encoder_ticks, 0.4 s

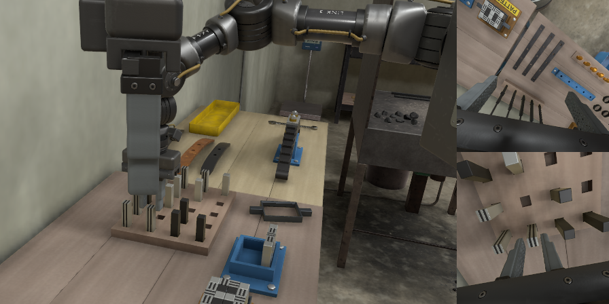R joints 92 30 -120 70 -63 11 65, 608 -336 86, 0 1 -100, -93 38 0, 26. L joints 128 5 -130 66 -74 48 145, 613 156 406, 0 0 -100, 0 100 0, 110. Torso joints 804. Base. Camera 608 494 537, -17 -91 -36, -98 16 8
3098,2393,683,2850,1331,2179,2783,26,3501,2100,573,2802,1205,2597,3698,110,804,0,0,2048

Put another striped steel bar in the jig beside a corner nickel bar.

3097,2392,683,2848,1331,2179,2782,13,3501,2100,573,2802,1205,2597,3698,110,804,0,0,2048
